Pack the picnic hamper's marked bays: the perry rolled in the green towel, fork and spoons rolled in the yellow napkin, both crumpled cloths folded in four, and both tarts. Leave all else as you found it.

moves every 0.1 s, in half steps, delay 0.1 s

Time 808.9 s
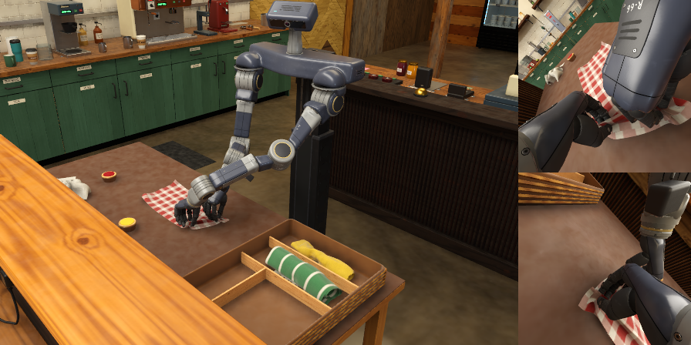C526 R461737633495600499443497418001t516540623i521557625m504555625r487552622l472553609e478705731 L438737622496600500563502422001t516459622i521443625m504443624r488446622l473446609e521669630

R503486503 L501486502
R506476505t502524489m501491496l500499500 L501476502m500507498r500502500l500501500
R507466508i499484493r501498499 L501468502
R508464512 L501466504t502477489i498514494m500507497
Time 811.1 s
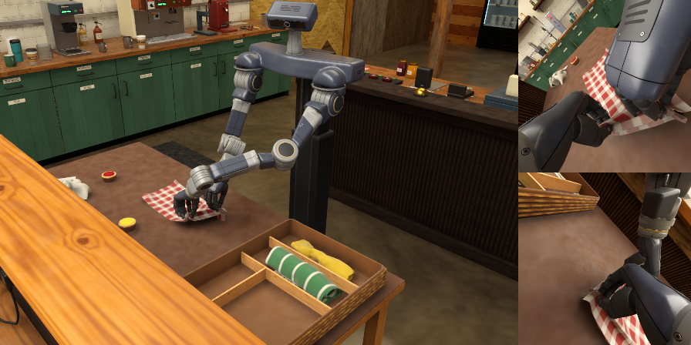C526 R462726635495600499443497418001t516541623i522558626m504556626r487549622l472551609e466703731 L438728623496600500562502422000t517459623i521444625m504445625r487448622l473447609e524667627

Re450476494
Re447474491
Re445470490
R507498502i498482493e444464488
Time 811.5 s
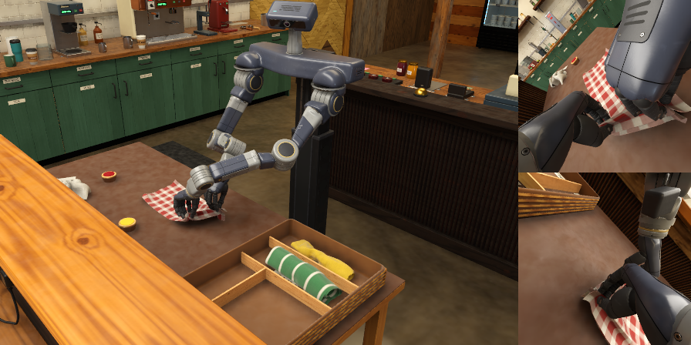C526 R462726635495600499443496418001t516541623i522558626m504556626r487549622l472551609e453696729 L438728623496600500562502422000t517459623i521444625m504445625r487448622l473447609e524667627

Re445458485
Re445454483
Re447450483
Re450446480
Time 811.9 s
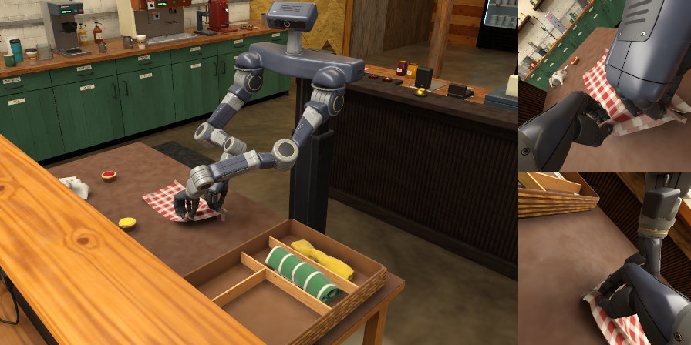C526 R462726635495600499443496418001t516541623i521558626m504556626r487549622l472551609e444689727 L438728623496600500562502422000t517459623i521444625m504445625r487448622l473447609e524667627

Re453440477
Re457438475
Re463434474
R504482507501498498500e469440480 L499484502501498502500
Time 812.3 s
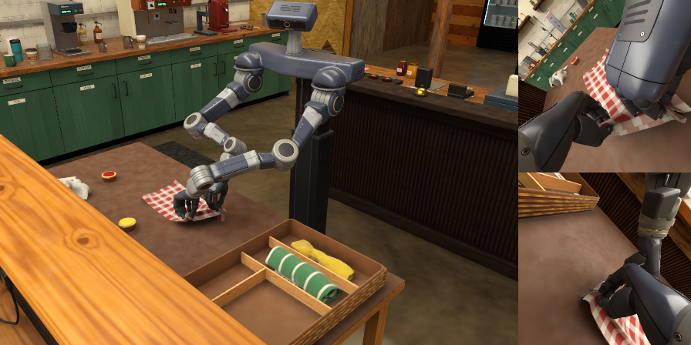C526 R462726635495600499443496418001t516541623i521558626m504556626r487549622l472551609e434677722 L438728623496600500562502422000t517459623i521444625m504445625r487448622l473447609e524667627

R496452514504494501500e473450494 L500460508504496505500
R493432519505492503500e475458501 L503444510504494505500
R491424519506494505500e478462503 L505440511504492505500
R490422522506492505500e478456503 L505436511504490507500
